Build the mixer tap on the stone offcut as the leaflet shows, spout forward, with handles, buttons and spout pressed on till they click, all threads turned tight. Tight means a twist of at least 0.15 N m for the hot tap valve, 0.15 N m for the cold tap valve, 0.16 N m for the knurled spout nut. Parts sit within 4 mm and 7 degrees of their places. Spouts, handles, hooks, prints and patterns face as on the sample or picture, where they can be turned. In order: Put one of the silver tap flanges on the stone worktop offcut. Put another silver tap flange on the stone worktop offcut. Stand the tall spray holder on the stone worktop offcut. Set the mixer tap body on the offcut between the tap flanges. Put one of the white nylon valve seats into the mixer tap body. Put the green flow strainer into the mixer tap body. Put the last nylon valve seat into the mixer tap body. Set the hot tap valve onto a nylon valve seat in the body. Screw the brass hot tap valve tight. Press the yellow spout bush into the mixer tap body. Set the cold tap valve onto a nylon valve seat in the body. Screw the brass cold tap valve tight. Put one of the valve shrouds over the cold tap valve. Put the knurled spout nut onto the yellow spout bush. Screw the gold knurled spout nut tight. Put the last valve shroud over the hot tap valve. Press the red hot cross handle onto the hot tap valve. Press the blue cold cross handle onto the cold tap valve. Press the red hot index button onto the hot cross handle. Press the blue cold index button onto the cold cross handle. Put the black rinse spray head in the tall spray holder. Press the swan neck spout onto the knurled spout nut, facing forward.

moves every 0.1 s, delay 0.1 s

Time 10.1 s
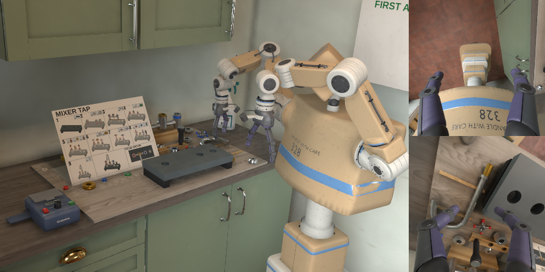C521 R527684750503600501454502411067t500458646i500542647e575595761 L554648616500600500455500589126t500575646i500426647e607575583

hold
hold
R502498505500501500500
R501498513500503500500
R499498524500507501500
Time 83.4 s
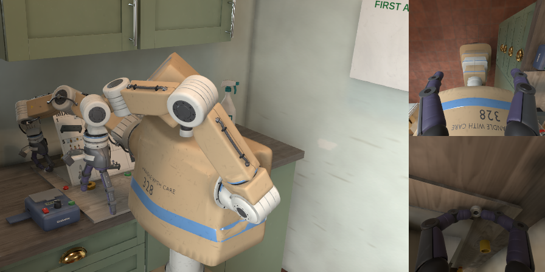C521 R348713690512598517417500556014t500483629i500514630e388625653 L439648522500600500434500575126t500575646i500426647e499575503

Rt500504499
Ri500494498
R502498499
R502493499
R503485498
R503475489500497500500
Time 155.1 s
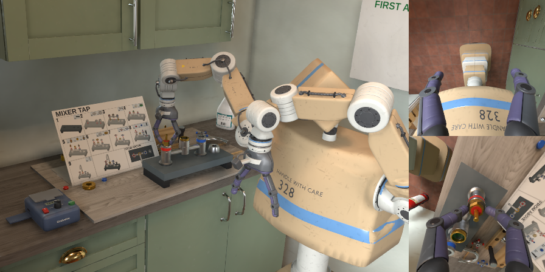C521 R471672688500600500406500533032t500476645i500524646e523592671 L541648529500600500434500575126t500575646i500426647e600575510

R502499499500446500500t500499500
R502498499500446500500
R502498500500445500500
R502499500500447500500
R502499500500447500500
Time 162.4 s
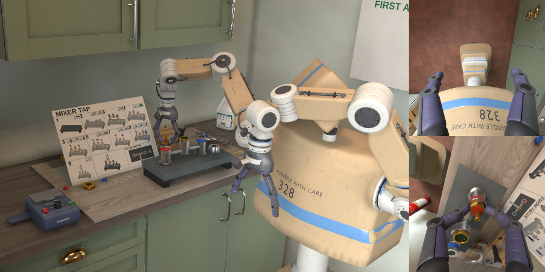C521 R471672688500600500411500546028t500477645i500522646e523592671 L541648528500600500434500575126t500575646i500426647e600575510

R502498500500458500500t500497501e497491491
R501498499500449500500
R502498500500446500500i500501500
R502499500500447500500i500501500
R502499500500446500500
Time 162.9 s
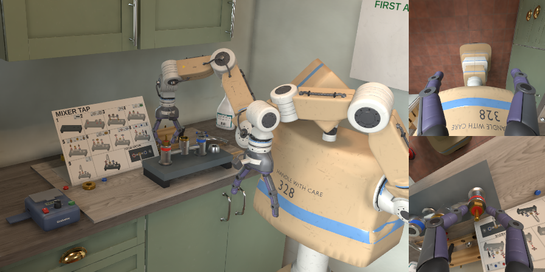C521 R471672688500600500406500465033t500474646i500525647e524588667 L541648528500600500434500575126t500575646i500426647e600575510

R502498500500447500500
R502498500500447501500
R502498500500446501500
R501498499501447500500e493492487
R501498499501446500500
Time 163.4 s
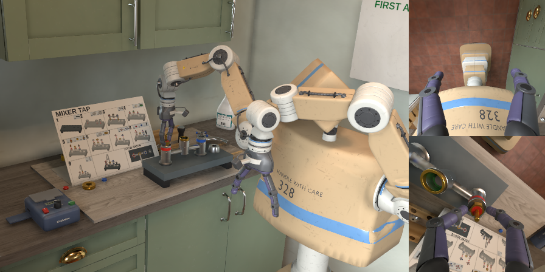C521 R471672688500600500479500402034t500474646i500525647e523584662 L541648529500600500434500575126t500575646i500426647e600575510

R502499500500447500500
R502499501500446500500
R502498500500446501500
R502498499500446501500
R502498500500447500500
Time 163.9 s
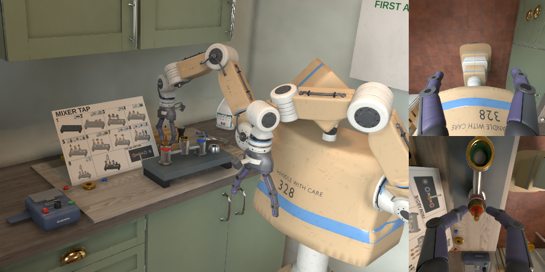C521 R471672688500600500571500430034t500474646i500525647e520580656 L541648529500600500434500575126t500575646i500426647e600575510

R502498500500447500500
R501498500500447500500
R501498500500446501500
R502498500500447501500
R502499500501447500500e497501498
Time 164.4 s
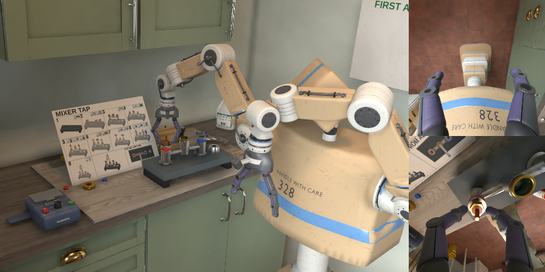C521 R471672688500600500597500523034t500474646i500525647e517579651 L541648528500600500434500575126t500575646i500426647e600575510

R502499500501446500500e499502502
R502499500500447500500e499502502
R502498500500447500500e499502502
R502498499500446500500e499502502
R501498499500450500500
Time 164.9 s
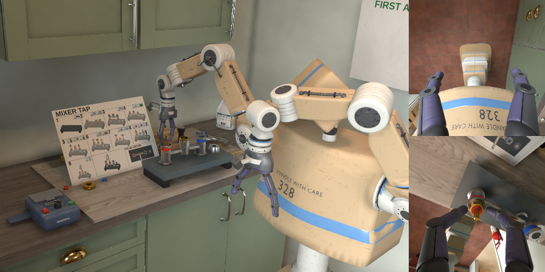C521 R471672688500600500533500594034t500474646i500525647e516579650 L541648529500600500434500575126t500575646i500426647e600575510

R501498500500468500500e497502501
hold
R502499500
Rt500505500i500494500
Rt500503500i500495499
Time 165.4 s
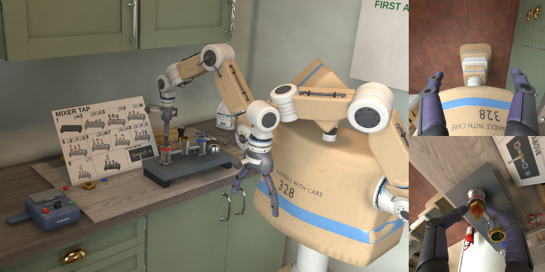C521 R471672688500600500495500600034t500475646i500525647e516579650 L541648529500600500434500575126t500575646i500426647e600575510

Rt500513496i500479493
Rt500504500i500495500
Rt500499501i500500501
Rt500512496i500481493
Rt500525488i500464480
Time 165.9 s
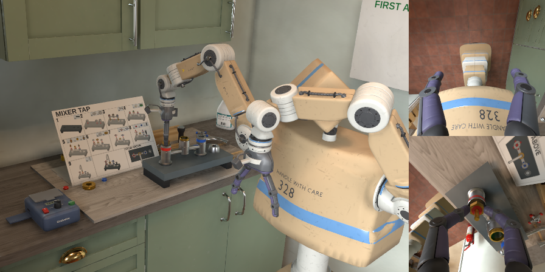C521 R471672688500600500496500600023t500480646i500520647e516579650 L541648528500600500434500575126t500575646i500426647e600575510

Rt500532482i500455469
Rt500530483i500456470
Rt500531483i500455470
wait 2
R502498500500522500500
R502498500500544500500
R502498500500553501500
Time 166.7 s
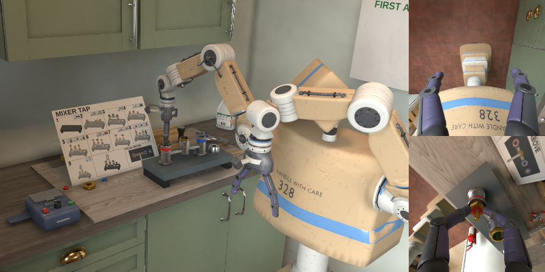C521 R471672688500600500508500600019t500482645i500518646e517579651 L541648528500600500434500575126t500575646i500426647e600575510

R502498500500554501500
R502498500499553500500
R502498500499554500500
R502498500500555500500
R502498499500555500500
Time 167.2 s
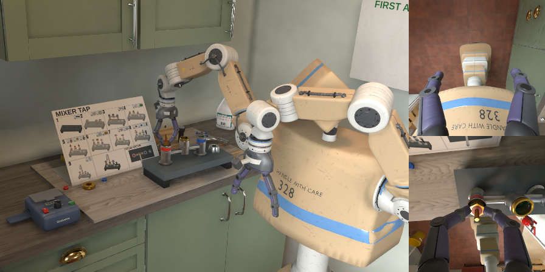C521 R471673688500600500588500548019t500482645i500517645e520580656 L541648529500600500434500575126t500575646i500426647e600575510

R502498499500554500500
R502498500500553500500
R502498500500554500500
R502498500500555500500
R502498500500554500500
